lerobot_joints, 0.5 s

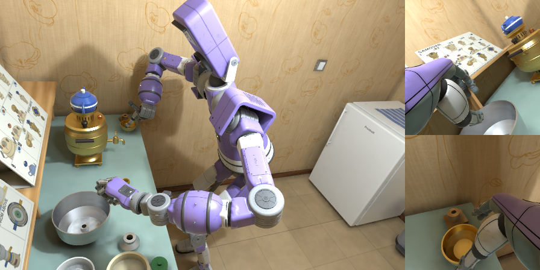R joints 109 67 -132 126 37 -101 -149, 347 -415 65, 49 -30 -82, -53 -85 -1, 96, tips 15 -11 123, 24 104 125, 6 105 125, -10 40 66. L joints 46 78 -39 110 163 -16 -95, 509 233 202, 46 -45 -77, -54 54 -64, 34, tips 15 -23 124, 24 -71 125, 6 -71 125, -10 -40 66. Torso joints 421. Base. Camera 527 893 909, -35 -75 -56, -93 32 16
{"right_j1.pos": 109.4, "right_j2.pos": 66.7, "right_j3.pos": -131.6, "right_j4.pos": 126.4, "right_j5.pos": 36.5, "right_j6.pos": -101.2, "right_j7.pos": -149.3, "right_grip.pos": 100, "right_thumb_x.pos": 14.6, "right_thumb_y.pos": -10.7, "right_thumb_z.pos": 123.2, "right_index_x.pos": 23.7, "right_index_y.pos": 104.1, "right_index_z.pos": 124.8, "right_middle_x.pos": 6.5, "right_middle_y.pos": 104.7, "right_middle_z.pos": 125.4, "right_ring_x.pos": -9.7, "right_ring_y.pos": 40.4, "right_ring_z.pos": 65.9, "left_j1.pos": 46.2, "left_j2.pos": 77.8, "left_j3.pos": -39.1, "left_j4.pos": 109.8, "left_j5.pos": 162.8, "left_j6.pos": -16.4, "left_j7.pos": -94.8, "left_grip.pos": 35, "left_thumb_x.pos": 15.1, "left_thumb_y.pos": -22.6, "left_thumb_z.pos": 124.0, "left_index_x.pos": 24.1, "left_index_y.pos": -71.1, "left_index_z.pos": 125.3, "left_middle_x.pos": 6.1, "left_middle_y.pos": -71.3, "left_middle_z.pos": 124.9, "left_ring_x.pos": -10.0, "left_ring_y.pos": -40.3, "left_ring_z.pos": 66.0, "t1.pos": 420.7, "forward.pos": 0.0, "left.pos": 0.0, "turn_left.pos": 0.0}

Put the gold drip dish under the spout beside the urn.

{"right_j1.pos": 105.6, "right_j2.pos": 63.3, "right_j3.pos": -131.4, "right_j4.pos": 118.7, "right_j5.pos": 35.7, "right_j6.pos": -96.3, "right_j7.pos": -148.7, "right_grip.pos": 100, "right_thumb_x.pos": 14.6, "right_thumb_y.pos": -10.9, "right_thumb_z.pos": 124.1, "right_index_x.pos": 23.7, "right_index_y.pos": 103.9, "right_index_z.pos": 125.2, "right_middle_x.pos": 6.5, "right_middle_y.pos": 104.2, "right_middle_z.pos": 125.4, "right_ring_x.pos": -9.7, "right_ring_y.pos": 40.4, "right_ring_z.pos": 66.0, "left_j1.pos": 46.2, "left_j2.pos": 77.8, "left_j3.pos": -39.1, "left_j4.pos": 109.8, "left_j5.pos": 162.9, "left_j6.pos": -16.4, "left_j7.pos": -94.8, "left_grip.pos": 35, "left_thumb_x.pos": 14.9, "left_thumb_y.pos": -22.6, "left_thumb_z.pos": 124.0, "left_index_x.pos": 24.1, "left_index_y.pos": -71.0, "left_index_z.pos": 125.3, "left_middle_x.pos": 6.6, "left_middle_y.pos": -72.2, "left_middle_z.pos": 124.6, "left_ring_x.pos": -10.0, "left_ring_y.pos": -40.3, "left_ring_z.pos": 66.1, "t1.pos": 420.6, "forward.pos": -0.1, "left.pos": 0.0, "turn_left.pos": 0.0}
